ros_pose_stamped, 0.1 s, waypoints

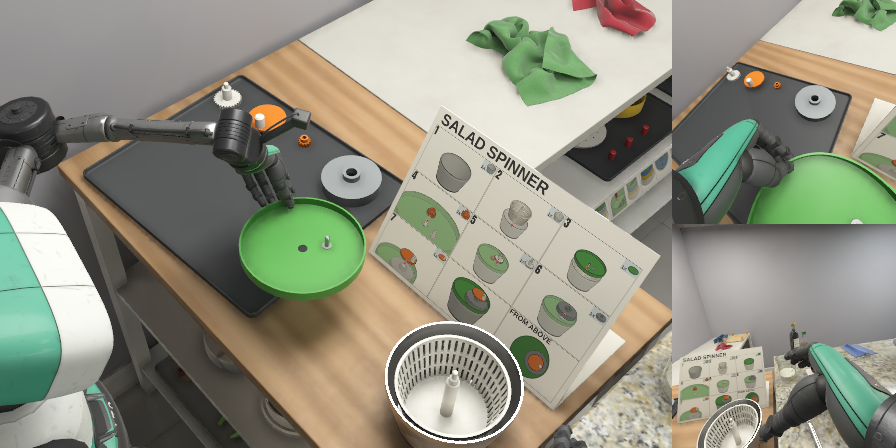R 481 -305 1243, 38 69 -62, 92 -20 34, 96, tips 15 -12 123, 21 106 124, 4 106 125, -13 107 122, -28 104 102. L 502 328 1006, 23 -37 -90, -31 -90 29, 0, tips 16 -41 124, 22 -52 126, 4 -52 125, -12 -47 121, -28 -49 109. Base. Camera 149 -546 2035, 30 58 -76, 90 -44 1
right_pose: {position: {x: 0.4808, y: -0.3050, z: 1.2428}, orientation: {x: -0.651, y: -0.620, z: -0.417, w: 0.133}}
right_gripper: {position: 0.0960}
right_thumb: {thumb_x: 0.0149, thumb_y: -0.0120, thumb_z: 0.1231}
right_index: {index_x: 0.0211, index_y: 0.1056, index_z: 0.1242}
right_middle: {middle_x: 0.0039, middle_y: 0.1063, middle_z: 0.1253}
right_ring: {ring_x: -0.0125, ring_y: 0.1067, ring_z: 0.1216}
right_little: {little_x: -0.0281, little_y: 0.1044, little_z: 0.1022}
left_pose: {position: {x: 0.5017, y: 0.3281, z: 1.0064}, orientation: {x: 0.966, y: -0.136, z: 0.141, w: 0.171}}
left_gripper: {position: 0.0000}
left_thumb: {thumb_x: 0.0159, thumb_y: -0.0408, thumb_z: 0.1240}
left_index: {index_x: 0.0218, index_y: -0.0516, index_z: 0.1259}
left_middle: {middle_x: 0.0042, middle_y: -0.0523, middle_z: 0.1248}
left_ring: {ring_x: -0.0121, ring_y: -0.0474, ring_z: 0.1215}
left_little: {little_x: -0.0276, little_y: -0.0486, little_z: 0.1094}
base: {forward: 0.0000, left: 0.0000, turn_left: 0.000}

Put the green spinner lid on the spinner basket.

right_pose: {position: {x: 0.4809, y: -0.3053, z: 1.2422}, orientation: {x: -0.651, y: -0.620, z: -0.417, w: 0.133}}
left_pose: {position: {x: 0.5264, y: 0.2331, z: 1.0332}, orientation: {x: 0.946, y: -0.235, z: 0.124, w: 0.187}}
left_thumb: {thumb_x: 0.0211, thumb_y: -0.0810, thumb_z: 0.0984}
left_index: {index_x: 0.0179, index_y: -0.0257, index_z: 0.1119}
left_middle: {middle_x: 0.0047, middle_y: -0.0423, middle_z: 0.1192}
left_ring: {ring_x: -0.0109, ring_y: -0.0413, ring_z: 0.1185}
left_little: {little_x: -0.0275, little_y: -0.0485, little_z: 0.1094}
base: {forward: -0.0002, left: -0.0008, turn_left: 0.000}
